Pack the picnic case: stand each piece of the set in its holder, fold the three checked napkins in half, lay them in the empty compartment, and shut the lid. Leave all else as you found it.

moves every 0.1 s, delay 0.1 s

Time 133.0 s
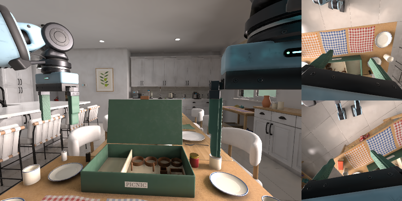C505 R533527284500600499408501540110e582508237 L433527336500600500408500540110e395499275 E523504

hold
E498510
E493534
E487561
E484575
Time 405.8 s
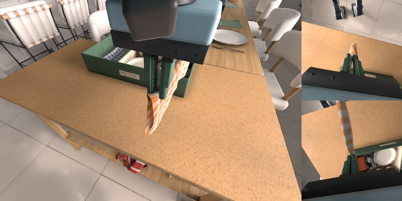C549 R519543325500600500408500539002e580513284 L501542285500600500408500539010e426509284 E500548

R498498501 L498498501
R499499501500499500500
hold
hold
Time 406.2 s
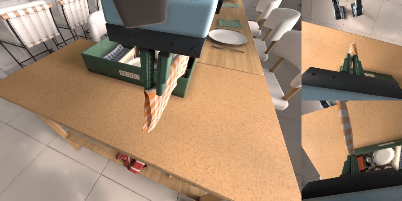C549 R518542326500600500408500538002e578513284 L500541286500600500408500539010e425508283 E500548

hold
B502502500
B506506500
B510510500
B513514500
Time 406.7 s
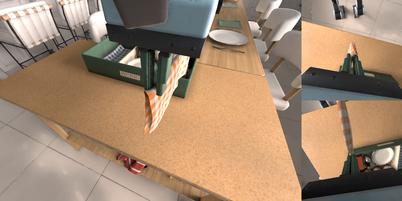C548 R518542326500600500408500538002e578513283 L500541286500600500408500539010e425508283 E500548

B517518501
B521521501
B523524500
B526527500
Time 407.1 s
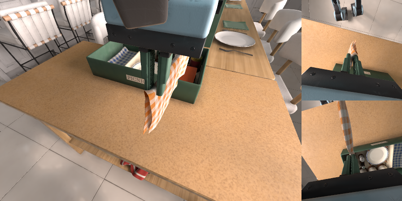C549 R518542326500600500408500538002e579513283 L500541286500600500408500539010e427508282 E500548

B529530501
B531532501
B533534500
B534536500
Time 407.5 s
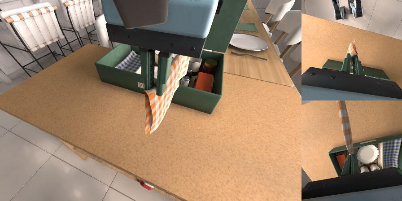C549 R518542326500600500408500538002e580513282 L500541286500600500408500539010e427508282 E500548

B535537501
B536537501
B537537501
B536537501
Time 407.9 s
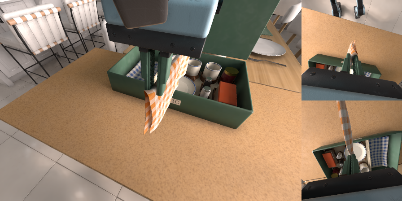C549 R518542326500600500408500538002e580513282 L500541286500600500408500539010e427508281 E500548

B535536501
R500500499 B534535500
B533534500
B531532501
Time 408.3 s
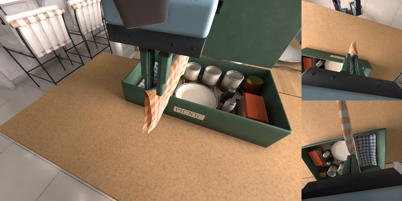C549 R518542326500600500408500538002e578513284 L500541286500600500408500539010e425508283 E500548

B528530501
B525527500
B523523500
B520520501
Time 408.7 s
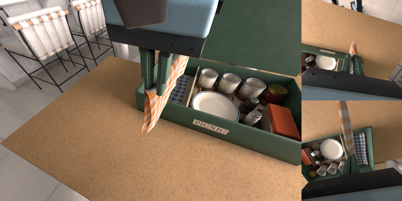C549 R518542326500600500408500538002e578513284 L500541286500600500408500539010e425508284 E500548

B517517501
B513513500
B509509500
B505505500
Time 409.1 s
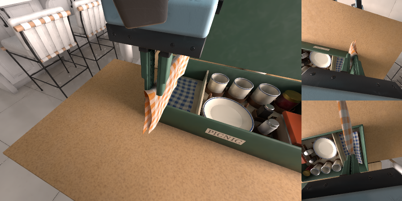C549 R518543326500600500408500538002e579513283 L500541286500600500408500539010e426508283 E500548

hold
hold
hold
hold
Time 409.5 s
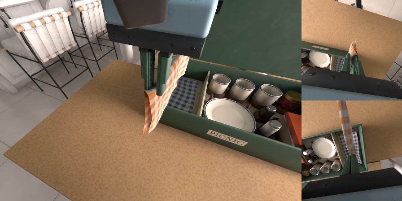C549 R518542326500600500408500538002e578513284 L500541286500600500408500539010e425508284 E500548

hold
hold
hold
hold
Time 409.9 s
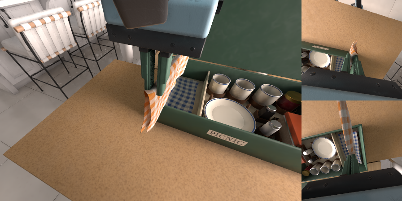C549 R518543326500600500408500538002e578513284 L500541286500600500408500539010e425508283 E500548

hold
hold
hold
hold
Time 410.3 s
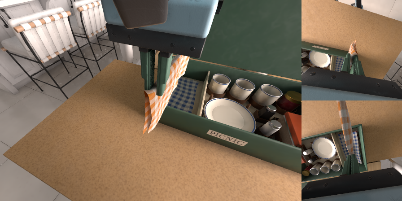C549 R518543326500600500408500538002e578513284 L500541286500600500408500539010e425508283 E500548

hold
hold
hold
hold
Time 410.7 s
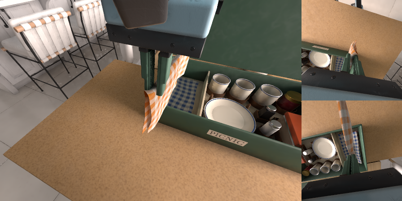C549 R518543326500600500408500538002e578513284 L500541286500600500408500539010e425508283 E500548

hold
hold
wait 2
R503500507500500501500 L504500507500500501500
R507500515501500502500 L508500515501500502500
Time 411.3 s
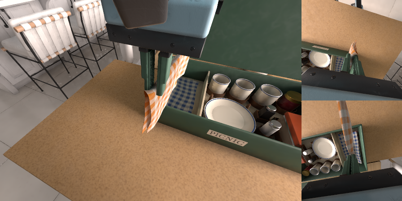C549 R518542326500600500408500538002e578513284 L500541286500600500408500539010e425508284 E500548

R511500523501500503500 L512500522501500503500
R514499528502501503500 L514499526501500503500
R514499529502501503500 L515499529502500503500
R514499529502500503500 L515499529502500503500
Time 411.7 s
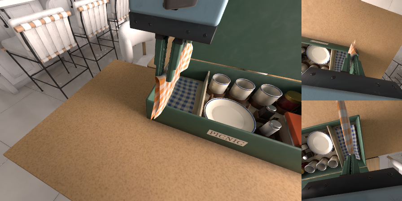C549 R523542336496600501408495539002e577514284 L505541296495600501408495538010e433508284 E500548

R514499530502500504500 L515499529502500503500
R514499530503500504500 L516499529503501503500
R513500527503500503500 L515499527503501503500
R511500523502501502500 L512499523502500503500
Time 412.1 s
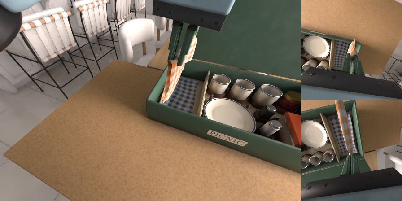C549 R530542349490599504408489538002e574515285 L512541309490599504409489539010e445508283 E500548

R508499519501501502500 L509500518
R505499513 L507500512501500501500
R503500506501500501500 L503500506
R501500501
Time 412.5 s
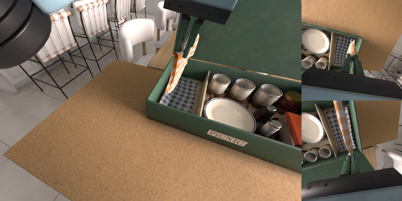C549 R533542356487599505409486539002e567515286 L516541316487599505409486539010e455509281 E500548

hold
hold
hold
hold
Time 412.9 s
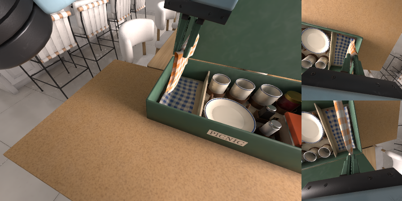C549 R533542356487599506409486539002e567515286 L516541316487599505409486539010e456509281 E500548

hold
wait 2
R498504501 L499504501
R497509502 L497509502
R495514502 L495514502500500501500
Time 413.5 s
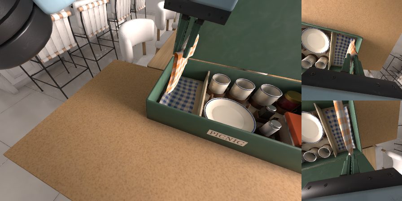C549 R533543357487599506409486539002e567515286 L516542316487599505409486539010e455509281 E500548

R495517503501500501500 L494516502501500502500
R494517503501500502500 L494518502501500502500
R494517503501500503500 L494518503501500502500
R493518503 L493518503
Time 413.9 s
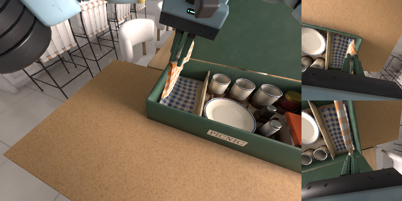C549 R530550358486599506409484539002e569519288 L513548317485599506409484538010e452512284 E500548

R493518503501500502500 L493518503500500502500e494504503
R493517503501500502500 L493517503500500502500
R493517503501500502500 L494516503501500502500
R495516503 L495516502
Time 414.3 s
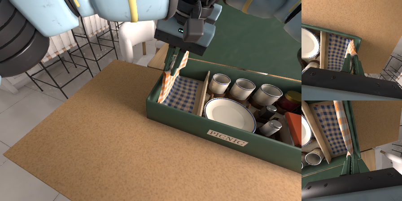C549 R527557359482598508410481538002e572524288 L510556318482598507410481538010e449514285 E500548

R497514502500500501500 L497514501
R499511500 L498511500
R501508500 L500508500
R503506499 L503506499
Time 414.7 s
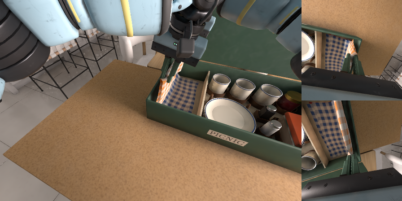C549 R526564359481598508410479538002e573527289 L509562319481598508410480538010e447517286 E500548

R505505498 L505506498
R507506497500500499500 L508506497
R509508496 L510507496500500499500
R510509495499500499500 L510509496
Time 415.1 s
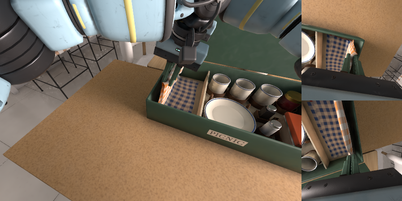C549 R528566359482598508410480538002e576529289 L511565318481598508410480538010e449519287 E500548

R510509496499500499500 L510509496499500498500
R509509496499500498500 L509509496499500498500
R509510496499500497500 L509510496499500498500
R510510496499500498500 L509510496499500497500
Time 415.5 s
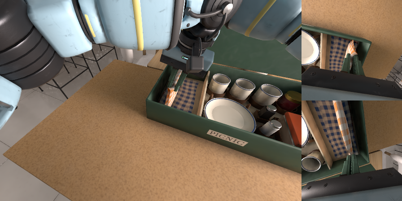C549 R532570357484598507409482538002e581531288 L515569316484598507409482538010e451521287 E500548

R509510497499500498500 L509510496499500497500
R508511497499500498500 L508510496499500498500
R507511496499500498500 L508511496499500498500
R508511497499500497500 L508512497499500497500
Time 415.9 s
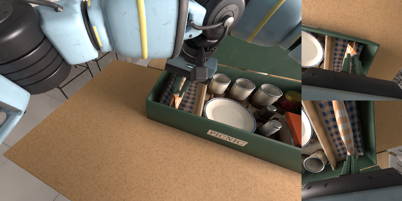C549 R536575355487599506409486539002e584533287 L519574314487599505409486539010e452524287 E500548

R507512497499500497500 L507512498
R507512497499500498500 L506512498499500498500
R507512498499500498500 L507512497499500497500
R506512498499500498500 L507512497499500497500
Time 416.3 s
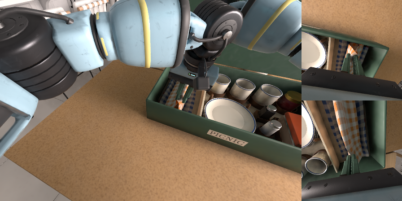C549 R539580354491599504408490539002e586535287 L522579313491599504408490539010e453528288 E500548

R506512497499500497500e503501499 L506512497499500498500
R507512497499500497500 L506512498499500498500
R506511497499500498500 L506512498499500497500
R506513497499500498500 L506512497499500497500
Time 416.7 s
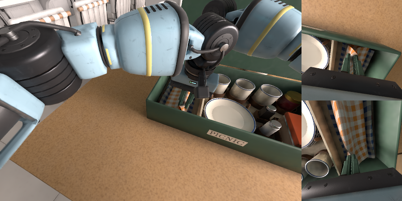C549 R542585353495600503408494539002e587536287 L525584312494600502408494539010e454531288 E500548

R506513498499500497500 L506512497499500497500
R505511498499500498500 L505511498499500498500
R504509498499500498500 L504510498499500498500
R504507499499500498500 L504508499
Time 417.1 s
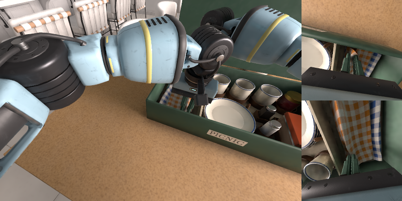C549 R544591351498600501408498539002e589538286 L528590311498600501408498539010e454535289 E500548

R502505499 L502505499500500499500
R501503500 L501502499
hold
R500500500
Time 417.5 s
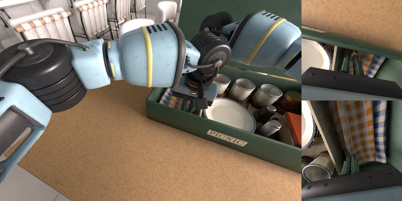C549 R546593351500600500408500539002e589539286 L529592310500600500408500539010e454536289 E500548

hold
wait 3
R499495500 L499495501500500501500
R497489501500500501500 L497490501
R495483502501500502500 L496484502501500502500
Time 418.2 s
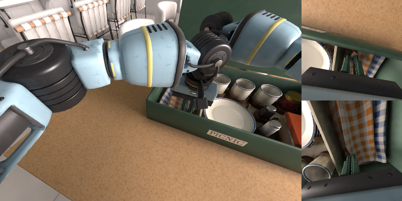C549 R546592351500600500408500539002e589539286 L529591311500600500408500539010e454536289 E500548

R495480502501500502500 L495480503501500502500
R495478502501500502500 L495478502501500502500
R494479502501500503500 L493479502501500503500
R493479503501500503500 L493479503501500503500
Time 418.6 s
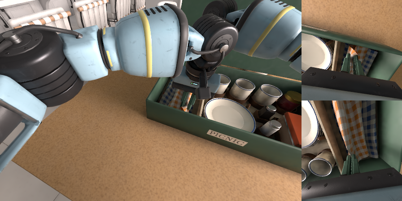C549 R543584352497600502408496539002e587536287 L527583311497600501408497539010e454531288 E500548

R493479503501500503500 L493479503501500503500
R492479503502500503500 L492479503501500504500
R492480503502500503500 L492479503502500504500
R492479503501500503500 L492479503502500503500
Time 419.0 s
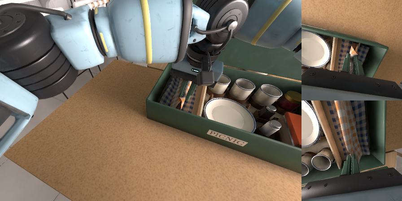C549 R540575353492600504408491539002e586532287 L523574313492600503408491539010e454526287 E500548

R491480503501500503500 L492479504501500503500
R491480504502500504500 L491480504501500503500
R490481505502500504500 L490481504502500504500
R489481505501500504500 L488481505502500504500
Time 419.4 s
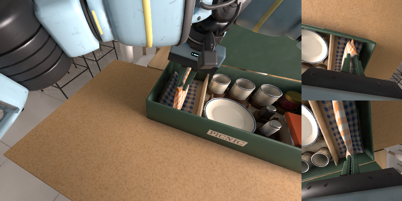C549 R536566355487599506409486539002e583528287 L520565314487599505409486539010e454520286 E500548

R487482505501500503500 L488482506501500504500
R485485506502500503500 L486486506501500503500
R484490507502500503500 L484490506501500503500
R483496508502500503500 L482495508501500503500e489489498
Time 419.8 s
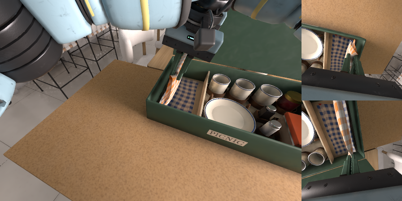C549 R531558357482598508410480538002e577525288 L514557317482598508410480539010e452516285 E500548

R481500508 L481501508501500503500e488488498
R485507506501500502500 L485507506e487495500
R490512505 L490512504
R496516503 L495515503
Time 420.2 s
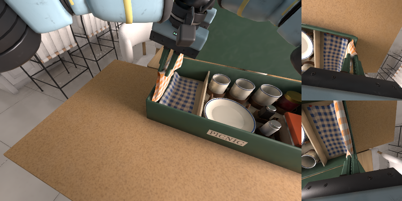C549 R523558360478597510411476538002e570525289 L506557320478597509411476538010e448512285 E500548

R498516501 L498516501
R499513501 L499514500
R500509500 L500509500
R500505500 L500504500
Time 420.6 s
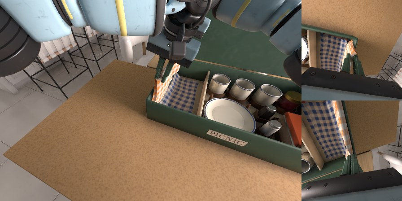C549 R522565361478597510411476538002e571529290 L505564321478597509411476538010e445516286 E500548

hold
hold
hold
hold
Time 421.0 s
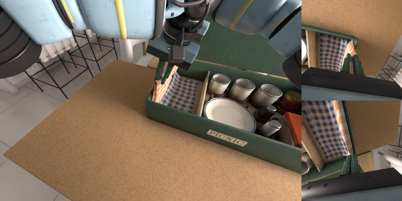C549 R522566361478597510411476538002e571529290 L505565321478597509411476538010e445516286 E500548

hold
hold
hold
hold
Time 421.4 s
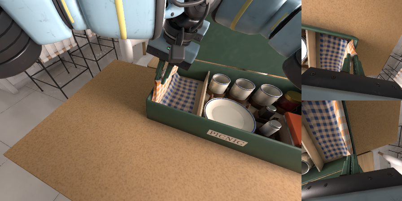C549 R522566361478597510411476538002e571529290 L505565321478597509411476538010e445516286 E500548

hold
hold
hold
hold
R502502499 L502503499
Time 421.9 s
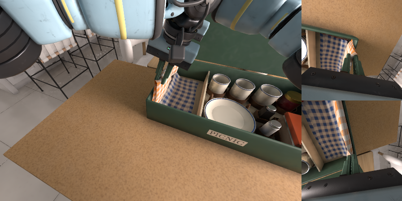C549 R522566361478597510411476538002e571529290 L505565321478597509411476538010e445516286 E500548

R504505498 L504505498
R507508497499500499500 L507508497
R509510496 L508510497500500499500
R509511496499500498500 L509510497500500498500
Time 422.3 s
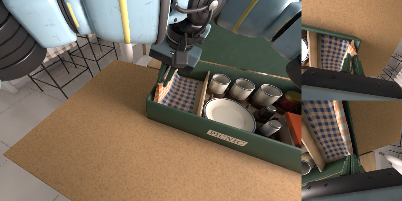C549 R524568360479597509410477538002e573530290 L507567320478597509411476538010e446517286 E500548

R509510497499500498500 L509510496499500498500
R509510497499500498500 L509510496499500497500
R509511496499500497500 L509510496499500497500
R509511496499500497500 L509510496499500497500
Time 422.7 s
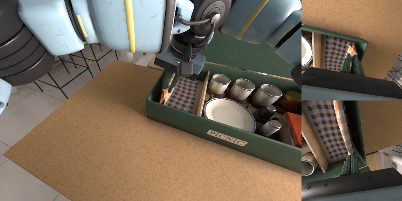C549 R528573359482598508410480538002e577532289 L511572318482598508410480539010e448520287 E500548

R509510496499500497500 L509510496499500497500
R508510496498500497500 L509511497498500497500
R508511497498500497500 L508511497498500497500
R509511497499500497500 L508511496499500497500
